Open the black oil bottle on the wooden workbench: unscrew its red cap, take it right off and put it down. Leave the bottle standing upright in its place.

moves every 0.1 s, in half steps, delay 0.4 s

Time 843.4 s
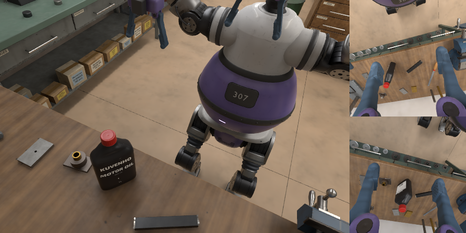C548 R489593411500600500590500456100e470544489 L554568386500600499590500456100e631529374

hold
R498502493500514500500 L494508497499502501500
R494506483500536500496 L484520493496504507500
R491510472500560500500e511484480 L470536488493506513500
R486512462500580500497e498494468 L459550483489510517500
R483512457500590500500e486504459 L450562477485512519500
R483514457499592499497e482508458 L446566476484512520500
R485514458499594501500e488504461 L444566477485512522500
R486514459499594501500e491506461 L444566477482512522500
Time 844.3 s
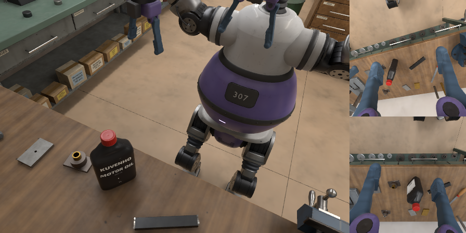C548 R487595406500600500570500428093e472542486 L549574384493600496588504453100e631530372

R486514456500592500500e489510459 L444568474481512520500
R485514458499592499495e486514459 L443568476481512520500
R485514458499594501500e483518459 L443566476481512520500
R485514458500594500497e489514459 L444568477479512522500
R485514458499592499500e492512462 L446568476479512522500
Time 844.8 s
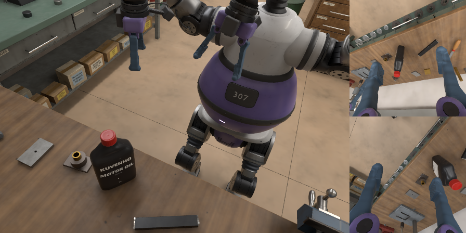C548 R483598394500600500488500401090e469543474 L534592377474595482580511441100e627533369

R485512458499594501500e489518462 L443566476479512519500
R485514458499594501500e492518459 L443566476479510519500
R485514458499592499495e495516462 L444566474478508520500
R485512458499592499500e493518461 L446566476476508519500e437532509
R485514458500594500497e495520459 L446566476476510516500e442564462
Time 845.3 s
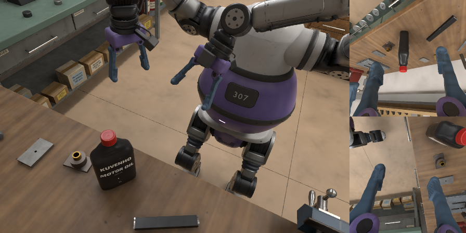C548 R479602382500600500415500448082e466547462 L518611371454583469570513430100e618535370

R488516455500594500500e500514459 L443566473476510519500e448588439
R486514456499592501497e502516460 L443564473476508519500e453606430
R485512458499592501500e506512462 L447560477476506519500e459614436
R483514459500592500500e512504462 L453554480479504516500e468610450
R488512464500578500500e510504466 L463542484482504513500e478594462
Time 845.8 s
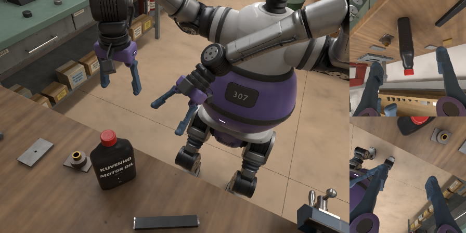C548 R475606370501600501406500534074e464552451 L503630364438567459561508421100e601544372

R492508473499558501500e504510476 L474530486488502510500e489572473
R494504486499536501500e500512486 L486516492e497546483
R498502496500514500500 L496506496497500503500
hold
hold
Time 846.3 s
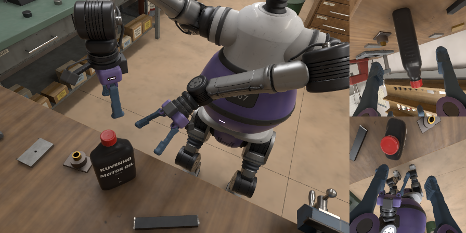C548 R471610359500600500460500592071e466554440 L490645359427549452555501417100e591572357

R500500500500502500500 L497500497
R500498500500518500500 L486504489
R500498500500536500500e499500501 L471510481
R500500500500556500500e496502502 L455518471e484544499
R499502499500572500500e499502501 L444522463e480560500
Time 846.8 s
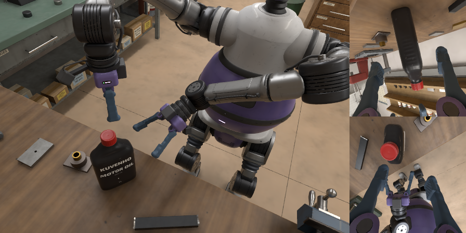C548 R470610358500600500471500596071e466556438 L489646358426547451555500417100e591578355

R499502499500580500500e500500500 L440524459e478558509
R500500500500582500500e500500500 L444520463e478560512
R501498501500582500500e499500501 L458514474e485546510
R500500500500578500500e500500500 L474510484500500500460
R500500500500564500500 L486504489500500500460
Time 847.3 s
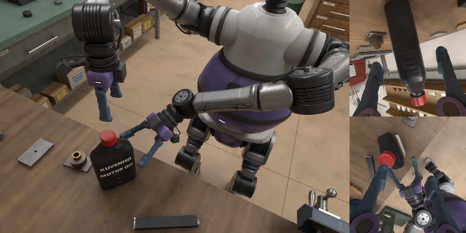C548 R470610358500600500519500598071e466556438 L478651351427547451556500417100e587586356

R500500500500546500500e500500500 L493504496500500500460
R500500500500524500500 L499500499500500500460
L500500500500500500460
R500500500 L499500499500500500490
L500500497500500500490
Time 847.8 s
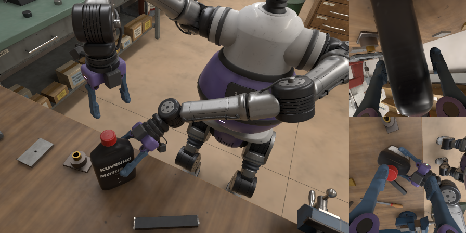C548 R470610358500600500578500563071e466555438 L469654345427547451556500417068e583596359

L500500497499500499490
L500500497499500499490
hold
hold
hold
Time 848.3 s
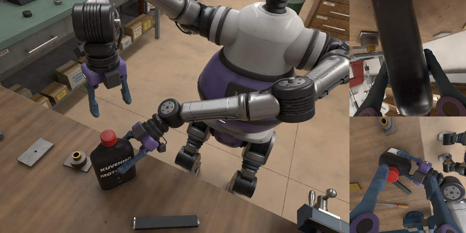C548 R470610358500600500582500558071e466556438 L469654345426547452555501417055e582596359

L502484504
L500470514
L502468541
L507478562
L507486559
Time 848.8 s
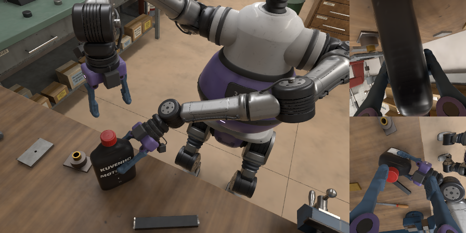C548 R470610358500600500582500558071e466556438 L469654345426547452555501417055e583596359

L505492538
L502496518
hold
hold
R500512500
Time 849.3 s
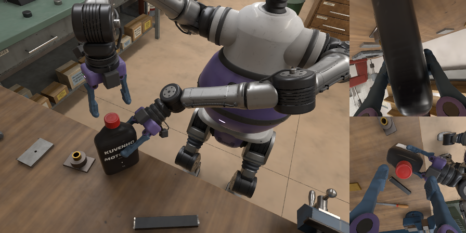C548 R470610358500600500581500558071e466556438 L470649357427548451555500417055e581592361

R500528500
R500540500
R500544500
R500534500
R500520500500500500460
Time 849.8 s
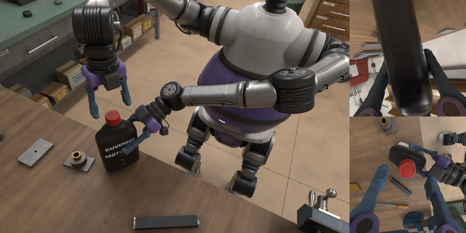C548 R470612358500600500581500558071e466556438 L470649358427548451555500417055e581591361

R500512500500500500460
R500508500500500500460
L501496501499500501500
R501500501499500501460
R501498501499500501462e494506503
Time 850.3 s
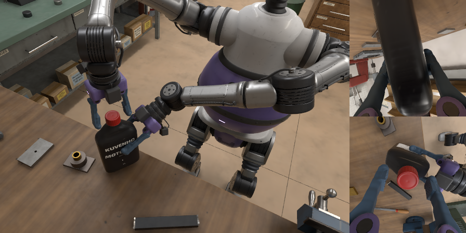C548 R470621358500600500582500558071e464559438 L470649358427548451555500417055e581591361

Re496506502
hold
hold
hold
hold
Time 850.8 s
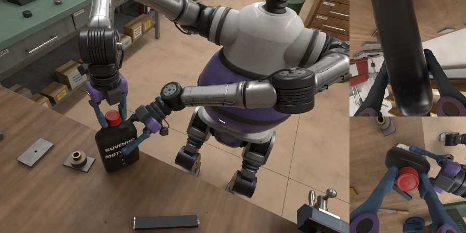C548 R470622358500600500581500558038e464560438 L470649358427547451555500417055e581592361

hold
R501496501
hold
hold
hold
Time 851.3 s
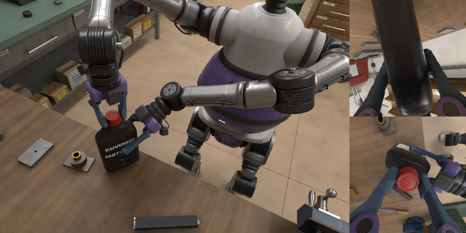C548 R470622358500600500582500558038e464560438 L470649358427547451555500417055e581591361

R500498500500478500500
R500498500500450500500
R500498503500422500500e492514500
R501498501500402500500
R501496501500392500500e490518499
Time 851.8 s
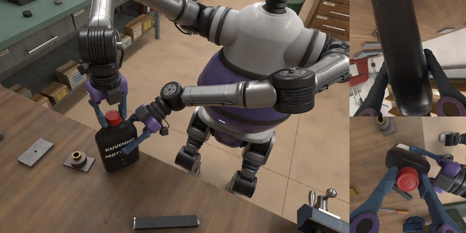C548 R470622358500600500582500558038e464560438 L470649358426547451555500417055e581591361

R501496501500392500500
R501498501500394500500e490518499
R501498501501394501500
R501498501501394501500
R501498501501394501500e494516497
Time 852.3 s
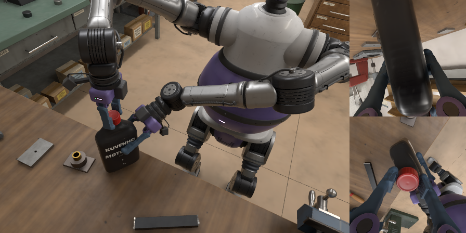C548 R470622358500600500510500599038e462563438 L471649358427547451555500417055e581592361

R500498503501394501500
R499498501501396501500e501498499
R500498500501394501500
R501498501503394503500
R500500503502394504500
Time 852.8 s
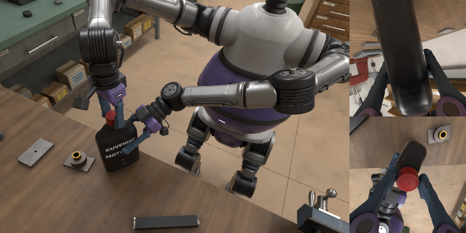C548 R470622358500600499427501569038e459567438 L471649358426547451555501417055e581592361

R499500501500394503500e503496500
R499500501500394503500
R501498501500394503500
R501498501500394503500e501496499
R500500500499394501500
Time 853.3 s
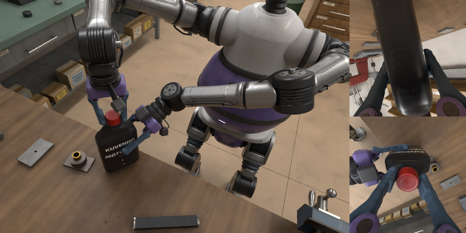C548 R470622358501600500406501465038e459568438 L470649358426547451555500417055e581592361

R500500500499394501500
R501500501499394501500e501496501 L501496501501500501500
R501500501500394500500
R501500501500394500500
R500500500500394500500e500498500
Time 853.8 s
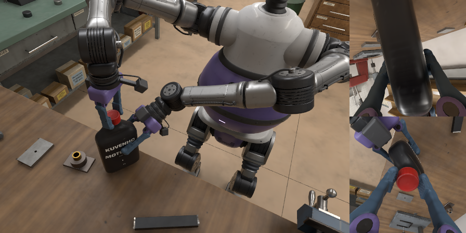C548 R470621358500600500480500402038e459568437 L471649358427547451555499417055e581592361

R500500500500396500500
R501500501500412500500
R501500501500434500500
R501490501500462500500
R501480501
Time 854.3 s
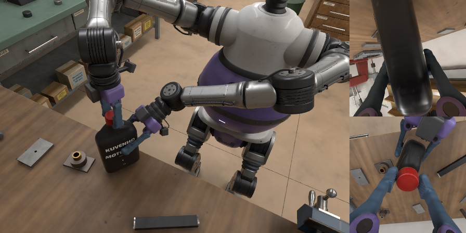C548 R470621358500600500573500431038e459568437 L470649358427547451555500417055e581592361

R501482501
hold
hold
hold
R496480504
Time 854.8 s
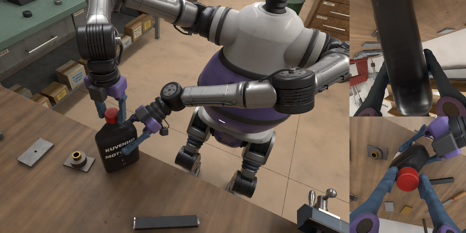C548 R470619358500600500594500467038e459567437 L470649358426547451555500417055e581592361

R485462513500502500500
R460470534500508500500e487500534
R435488554500512500500e479502554 L500496500
R420496564500514500500e479498563 L497496486
R420500564500514500500 L496494469
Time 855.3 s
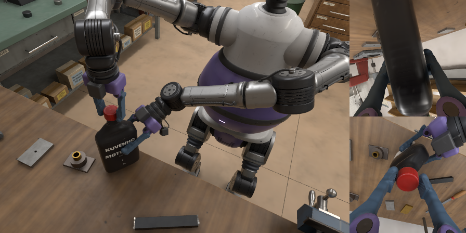C548 R469616359500600500594500466038e460567438 L470649358426547451555500417055e581592361

R422518561501512501500 L497496453
R428538556501512501500 L497500451
R449566539500510500500e485518539 L498506459
R472590523 L498514473
R490600510 L500518486
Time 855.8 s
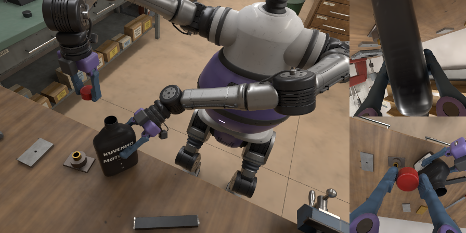C548 R450614374501600499590499455038e455567452 L470649353426547451555500417055e582592360

R497606503e494520497 L501516496
R500606500e500508486 L500510503
R503602500e500508480 L501500501
R503602500e499512475
R501604501e501514470 L501500501
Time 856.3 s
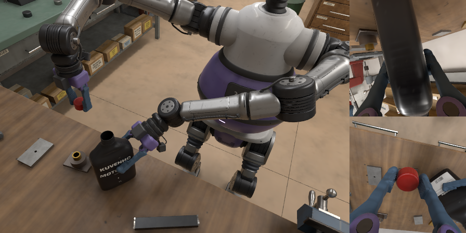C548 R440636381501600500587500451038e450573461 L469653345426547451555500417055e583595359

R500596500e499522472
R500582500e499522472
R500560500e504510473
R500536500
R500516500
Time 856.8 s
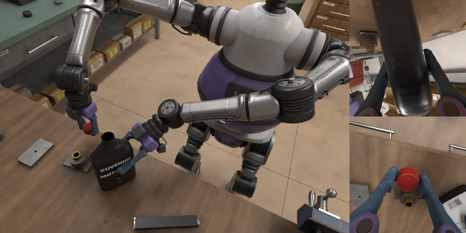C548 R440666382501600500587500451038e450576454 L469654345426547451555501417055e583597359

R500506500500500500532 L500504500500500497537
hold
R500502500500500500500 L500502500
L500500500500500500500
hold
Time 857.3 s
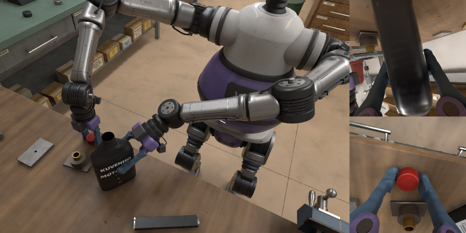C548 R440678381500600500587500451038e451580449 L469654345426547451555500417055e583597359

hold
hold
hold
R500486503500500500506 L514494508
R500468506500500500517 L532486522500500500504
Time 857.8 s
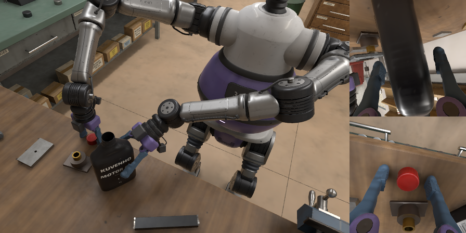C548 R440678381500600500587500451070e451580448 L469654345426547451555500417092e582597359

R504446507 L550478534
R506432511500500500510 L563474541500500500504
R506430511 L566472544
R504436510500500500504 L562474542
R503450506 L547480531
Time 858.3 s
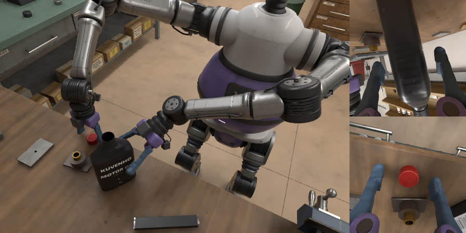C548 R440673382500600500587500451087e451578450 L474652349426547451555500417096e584594357

R502468504 L530488520
R501486501 L514496511
hold
R500500500
hold
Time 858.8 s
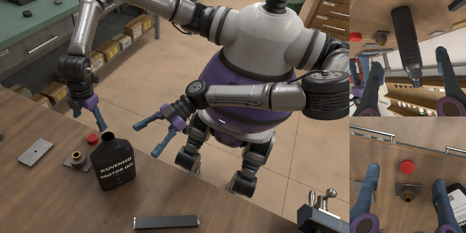C548 R442656385500600499587500451100e452571458 L490645359426547451555500417099e593585351

hold
hold
hold
R499502499
hold
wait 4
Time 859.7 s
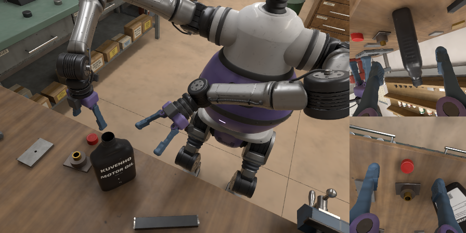C548 R442655385500600500587500451100e452570459 L491645360426547451555500417099e594584350

hold
hold
hold
hold
hold
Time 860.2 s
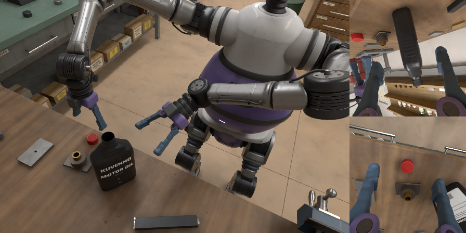C548 R441655385500600500587500451100e452570459 L491645360426547451555500417099e594584350

hold
hold
hold
hold
hold
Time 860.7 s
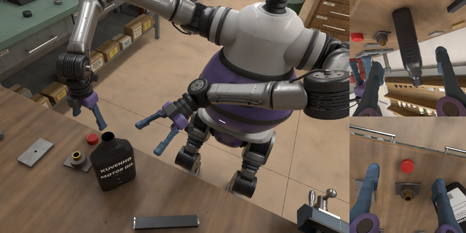C548 R441655385500600500587500451100e452570459 L491645360426547451555500417099e594584350

done
